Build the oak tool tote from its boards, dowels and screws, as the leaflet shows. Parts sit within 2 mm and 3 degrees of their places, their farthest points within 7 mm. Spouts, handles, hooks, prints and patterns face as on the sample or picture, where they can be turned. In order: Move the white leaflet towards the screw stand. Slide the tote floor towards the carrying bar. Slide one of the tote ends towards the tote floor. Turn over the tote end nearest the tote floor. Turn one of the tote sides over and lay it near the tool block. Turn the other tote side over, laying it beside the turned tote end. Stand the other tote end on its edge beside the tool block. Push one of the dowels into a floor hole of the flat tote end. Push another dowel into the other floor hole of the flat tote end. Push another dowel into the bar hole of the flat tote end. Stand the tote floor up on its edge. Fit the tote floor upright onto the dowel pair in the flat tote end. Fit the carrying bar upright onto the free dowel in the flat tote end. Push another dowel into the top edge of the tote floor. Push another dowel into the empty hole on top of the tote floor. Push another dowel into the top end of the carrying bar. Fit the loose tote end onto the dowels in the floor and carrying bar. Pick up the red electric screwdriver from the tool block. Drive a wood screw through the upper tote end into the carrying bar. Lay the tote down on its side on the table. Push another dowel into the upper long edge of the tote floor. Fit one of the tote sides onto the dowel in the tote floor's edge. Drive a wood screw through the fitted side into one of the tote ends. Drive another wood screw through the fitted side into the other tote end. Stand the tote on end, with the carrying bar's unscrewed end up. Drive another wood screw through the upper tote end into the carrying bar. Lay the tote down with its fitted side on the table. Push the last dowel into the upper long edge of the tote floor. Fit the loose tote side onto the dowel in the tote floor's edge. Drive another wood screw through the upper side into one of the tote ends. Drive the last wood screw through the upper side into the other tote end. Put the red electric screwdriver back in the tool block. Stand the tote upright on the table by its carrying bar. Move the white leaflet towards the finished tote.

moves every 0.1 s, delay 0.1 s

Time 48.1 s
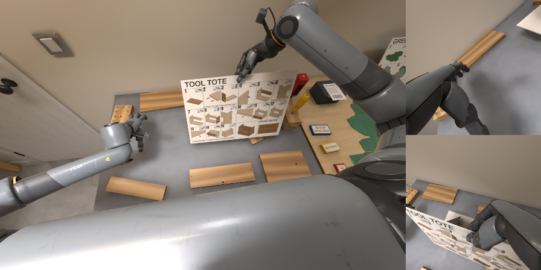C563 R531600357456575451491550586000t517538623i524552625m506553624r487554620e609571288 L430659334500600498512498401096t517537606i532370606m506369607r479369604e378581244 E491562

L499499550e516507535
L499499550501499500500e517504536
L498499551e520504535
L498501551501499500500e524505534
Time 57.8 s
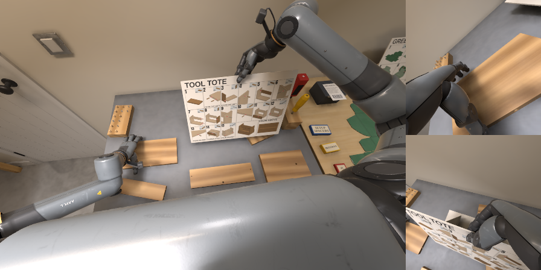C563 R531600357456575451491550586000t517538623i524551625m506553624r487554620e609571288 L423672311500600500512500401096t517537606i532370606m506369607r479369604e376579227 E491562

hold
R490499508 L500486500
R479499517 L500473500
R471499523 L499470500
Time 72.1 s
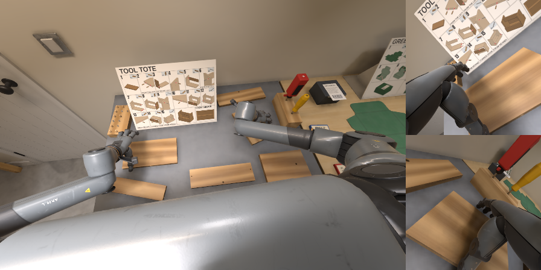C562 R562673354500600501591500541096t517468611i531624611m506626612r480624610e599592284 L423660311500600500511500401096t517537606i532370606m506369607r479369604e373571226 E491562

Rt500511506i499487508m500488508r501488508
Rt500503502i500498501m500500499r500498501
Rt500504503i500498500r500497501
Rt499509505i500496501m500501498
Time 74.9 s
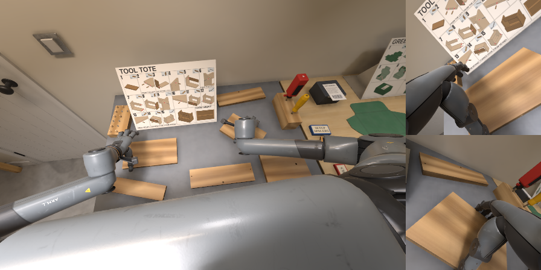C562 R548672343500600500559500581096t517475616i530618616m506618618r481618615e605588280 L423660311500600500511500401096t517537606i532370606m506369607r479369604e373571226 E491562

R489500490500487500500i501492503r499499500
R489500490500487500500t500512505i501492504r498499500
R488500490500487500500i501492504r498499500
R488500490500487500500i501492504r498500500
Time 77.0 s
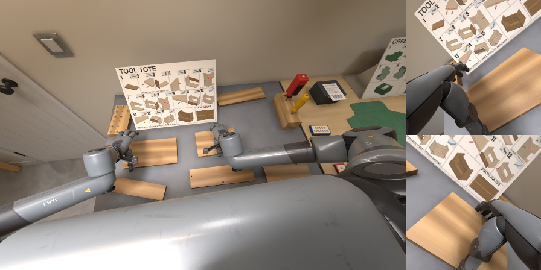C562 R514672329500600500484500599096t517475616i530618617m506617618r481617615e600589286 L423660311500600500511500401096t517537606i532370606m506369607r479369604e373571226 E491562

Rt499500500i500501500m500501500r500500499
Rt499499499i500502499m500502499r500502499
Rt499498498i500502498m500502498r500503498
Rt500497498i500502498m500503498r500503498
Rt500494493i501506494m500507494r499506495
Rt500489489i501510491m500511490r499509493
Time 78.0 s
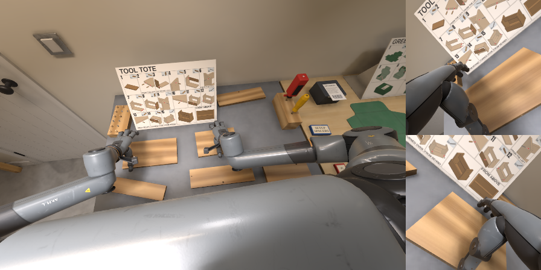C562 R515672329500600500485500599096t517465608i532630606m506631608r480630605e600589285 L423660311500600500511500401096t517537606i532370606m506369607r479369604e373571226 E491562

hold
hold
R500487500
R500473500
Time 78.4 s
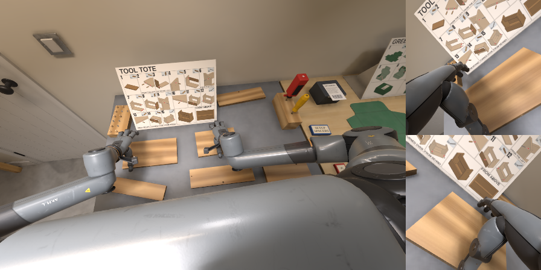C562 R515672329500600499485501599096t517463606i532630606m506631607r479631604e600589285 L423660311500600500511500401096t517537606i532370606m506369607r479369604e373571226 E491562

R500469500e508485505
R499475499e506487505
R499485500
R500495500
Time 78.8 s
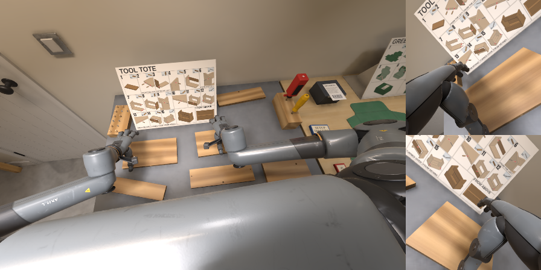C562 R514660329500600500485500599096t517463606i532630606m506631607r479631604e603584287 L423660311500600500511500401096t517537606i532370606m506369607r479369604e373571226 E491562

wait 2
R500500500
Lt514491506i500498499m500498500
Lt549458510i501494496m500494501r500497499
Lt565420495i501491494m500485498r499494498
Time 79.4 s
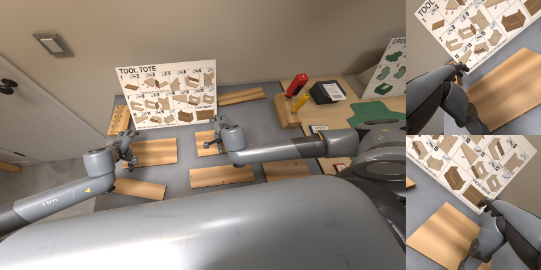C562 R514660329500600500485500599096t517463606i532630606m506631607r479631604e603583287 L423660311500600500511500401096t521535608i532369606m506368607r479369604e373571226 E491562

Lt543393471i501491493m500481494r499489495
Lt496402459m500490497r499491495
Lt473438471i500497497
Lt483478490i500499499m500499499
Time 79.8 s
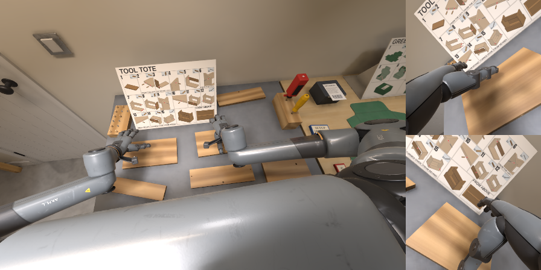C562 R514660329500600500485500599096t517463606i532630606m506631607r479631604e603583287 L423660311500600500511500401055t585425586i533359598m506349603r478358599e373571226 E491562

Lt491497502i499507508m500505505r500502502
Lt494513511i496536526m500543521r502520515
Lt485526513i493568530m500589508r507571518
Lt474538507i492578516m500592470r508595483
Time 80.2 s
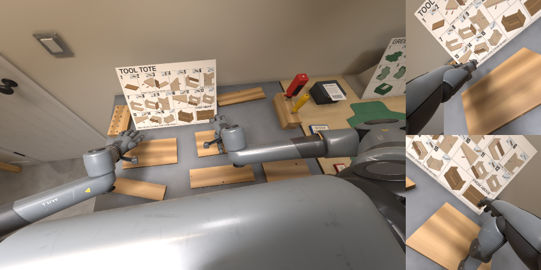C562 R514660329500600500485500599096t517463606i532630606m506631607r479631604e603583287 L423660311500600500511500401022t563405580i532370609m506363614r479363603e373571226 E491562

Lt467541496i494559501m500557451r506574455
Lt474530493r502530455
Lt488514495i499513496
Lt490506496i500498501r500500492
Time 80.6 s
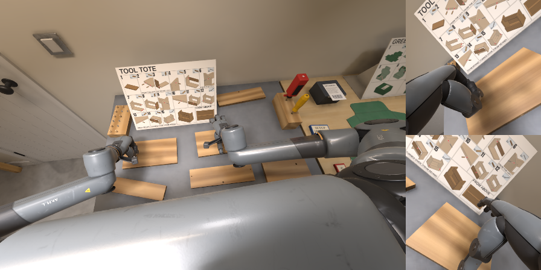C562 R514660329500600500485500599096t517463606i532630606m506631607r479631604e603583287 L423660311500600500511500401000t535450587i523455623m506455578r487460575e373571226 E491562

Lt490503495m500501499
Rt511512508i500502499m500501500 Lt490503496i501491504
Rt546538511i501507496m500504501r500503499 Lt491503495
Rt565575497i501510493m500515498r500504499 Lt491504496i501491504
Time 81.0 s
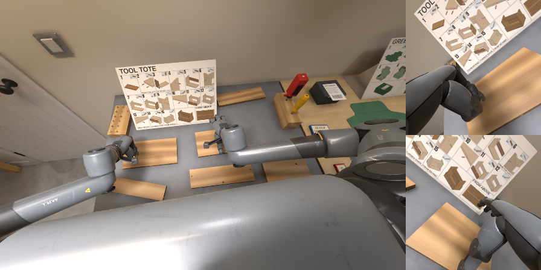C562 R514660329500600500485500599096t519465608i532630606m506632607r479631604e603583287 L423660311500600500511500401000t535453586i523461620m506456575r487460567e373571226 E491562

Rt548602472i501510492m500519494r499510496 Lt491503495
Rt498602458m500514494r499508496 Lt491504496i501490504
Rt480564469 Lt491504495
Rt478527488i500499500m500499501r500503497 Lt491504496
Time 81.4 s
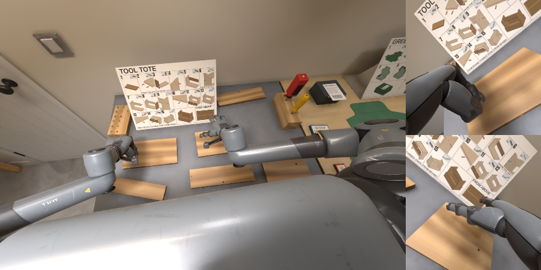C562 R514660329500600500485500599058t586572588i533643597m506652602r478641600e603583287 L423660311500600500511500401000t535455586i523461620m506456575r487460567e373571226 E491562

Rt489505501i499490511m500490509r500501499 Lt492502497
Rt492489510i496461527m500455523r502482513 Lt498500497
Rt487475513i492430529m500411506r507430518 Lt499499498
Rt476462508i492421515m500408467r508404485 Lt498499498i500499500
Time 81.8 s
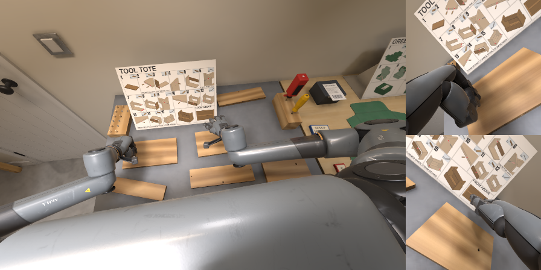C562 R514660329500600500485500599019t562596580i532629610m506636615r479638602e603583287 L423660311500600500511500401000t526459582i524452624m506456575r487460567e373571226 E491562

Rt467459497i495449500m500443455r506427456
Rt474469493m500483470r502469453 Lt500499499
Rm500497491 Lt500499499
Rt490493496i500503501m500499494
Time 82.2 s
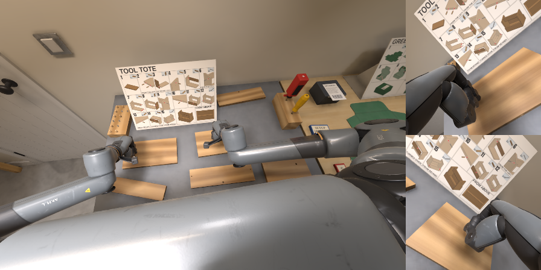C562 R514660329500600500485500599000t535552587i523545623m506544581r487541574e603583287 L423660311500600500511500401000t525458581i523454623m506456575r487460567e373571226 E491562

R501498502t495498497i500503501m500500495 L502500501
R505491511500499501500t497499498i500498500 L512500505499502498500t500498499
R511482523499498502500t498499498i500498500 L524501510498504495500
R516475533498497502500i500496499 L536501515497505494500e506517521
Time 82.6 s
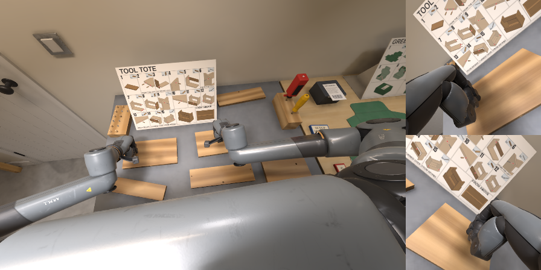C562 R515658331499600500484500599000t525545582i524550625m506544575r487540567e604582287 L426660312501600499510499401000t525458581i523454623m506456575r487460567e373572227 E491562

R518470539497497503500i500498499 L543501518496505493500t500499499e508520527
R519469542497497503500 L546500519496506492500e511521529
R521469541497497503500 L546501519496506492500e513521529
R526473540495495505500i500501500 L546501518496506492500
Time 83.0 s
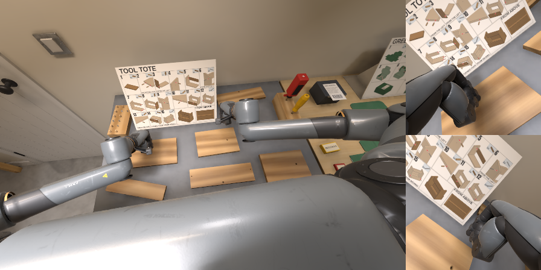C563 R522646346496600496480503598000t523543581i523547624m506544575r487540567e609568289 L443660318511599494502493400000t525457581i523453624m506456575r487460567e376580237 E491562

R532480537493492507500 L545500518496506492500
R535492529491490509500 L544501518496506493500
R535504518490490510500 L544501519497505493500
R527520500492492509500 L544501518497505492500e521511530
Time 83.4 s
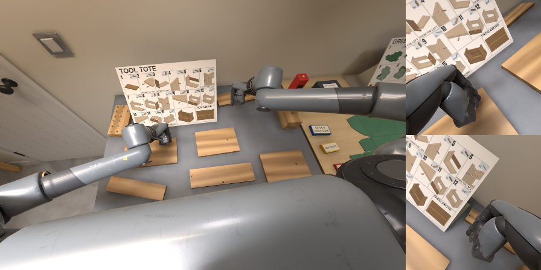C562 R535638361487598485468510594000t523543581i523547624m506544575r487540567e612554289 L463661326521597486492487401000t525457581i523453624m506456575r487460567e384589251 E491562

R517534481494493507500 L542501517496505492500
R509542469495495505500 L535500514497505494500
R504541467496496504500 L526500509498504495500
R501535471497497503500e500511498 L514499505
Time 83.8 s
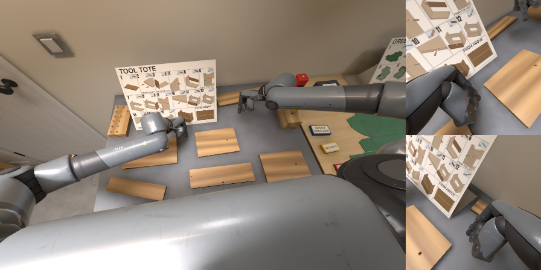C563 R543651356479594473457515589000t523543581i523547624m506544575r487540567e613554288 L480661332529593479483483403000t525457581i523453624m506456575r487460567e393593262 E491562

R500526479498498502500
R500514489
L499500500
R500500499
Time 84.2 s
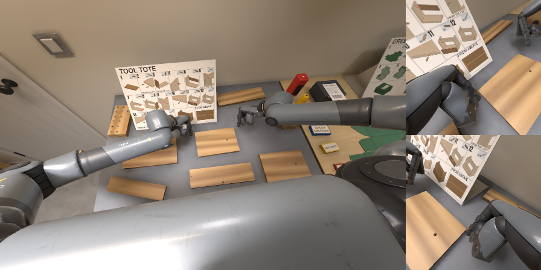C562 R543662346476592470454517587000t523543581i523547624m506544575r487540567e613558287 L484661334531592477481483403000t525457581i523453624m506456575r487460567e395594265 E491562

hold
R500501500 L500501500
R499507500 L501507503
R498513500 L501514507
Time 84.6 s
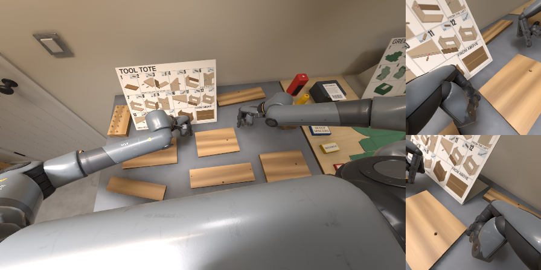C562 R543663346477592470454517587000t523543581i523547624m506544575r487540567e613558287 L484662334531592478481483403000t525457581i523453624m506456575r487460567e395594265 E491562

R498515500 L502516507
R499514500 L501514504
R499513499 L502513501
R499512499 L501513499
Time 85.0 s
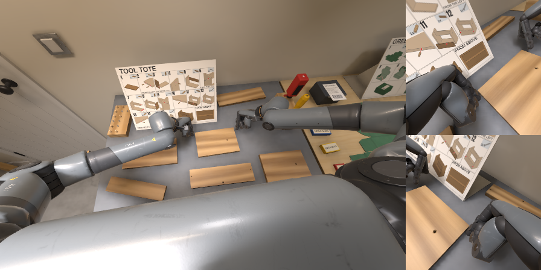C563 R542669346477592470454517587000t523543581i523547624m506544575r487540567e611563288 L485668336531592477481483403000t525457581i523453624m506456575r487460567e398596265 E491562

R498508499 L501508499
hold
L500500500
hold
hold
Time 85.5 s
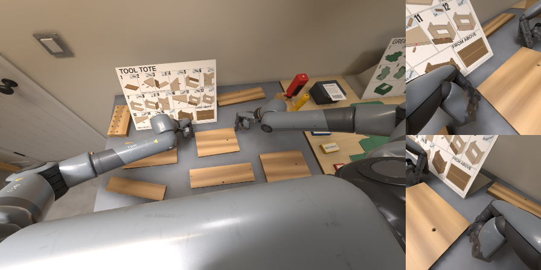C563 R542672346477592470454517587000t523543581i523547624m506544575r487540567e610565288 L485671336531592478481483403000t525457581i523453624m506456575r487460567e400598265 E491562

R499500499 L501500500
R497500499 L503500500
R495500499 L505500501
R494500499 L505500501
R494500499 L505500501
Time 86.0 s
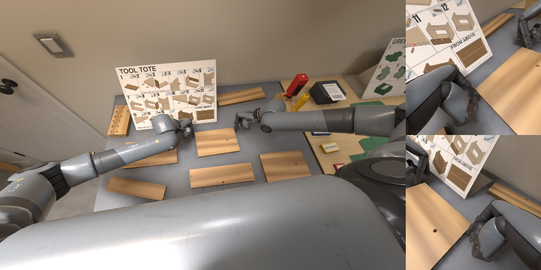C562 R541672346477592470454517587000t523543581i523547624m506544575r487540567e610566288 L486671336531592478481483403000t525457581i523454623m506456575r487460567e401598266 E491562

R494499499i500502501 L506499500
R494499499 Li500497501
Ri500503501
Ri500504502
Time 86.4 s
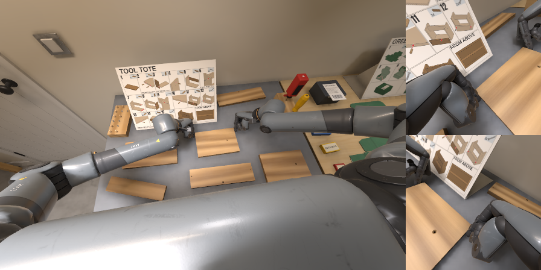C563 R541672346477593470454517587000t523543581i523544623m506544575r487540567e610566288 L487671337531593478481483403000t524458581i523456623m506456575r487460567e401598266 E491562

Ri500505502
hold
Li500496502
R495498499i501506502 Li500495502
R495490497i501507503 L505490498i501494502
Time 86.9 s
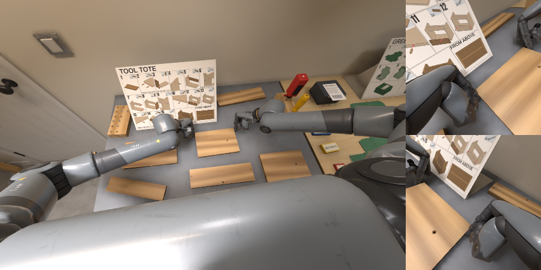C562 R541672346477593470454517587000t523543581i523544623m506544575r487540567e610567288 L487671337531593478481483403000t524458581i523456623m506456575r487460567e401599266 E491562

R495479496i501507502 L505479496
R495473493 L506472493i501492503
R496473490i500506502 L506472491
R497474487i501507503 L507474488i501493502
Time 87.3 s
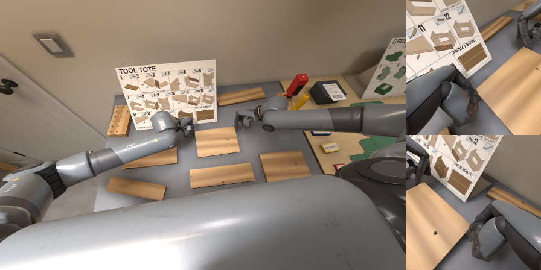C563 R541665344477593470454517587000t523544581i523545622m506544575r487540567e613562286 L487665335530593478481483403000t524458581i523455623m506456575r487460567e399597265 E491562

R497476485i501508503 L507475486501500499500i501493502
R498477482506499502500i501507503 L508477482507500500500i501493502
R498478479514499504500i501508502 L508478479514501501500
R497479475518499505500 L509480475517501502500i501492503
